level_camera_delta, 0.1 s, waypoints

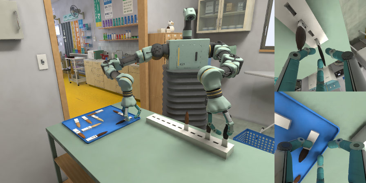R -57 469 950, 7 99 -8, 69 -11 -72, 44, tips 0 -31 134, 26 15 132, -25 15 133. L 357 376 629, 27 93 -25, 78 -5 63, 32, tips 0 25 147, 20 -11 147, -21 -11 147. Base. Camera 487, -1 29 96, 100 3 0

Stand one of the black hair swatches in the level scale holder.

R488500512507500507499t500501499i500500500m501500499 L507455512505482509502t500501500i501499500m499499500 B500500501
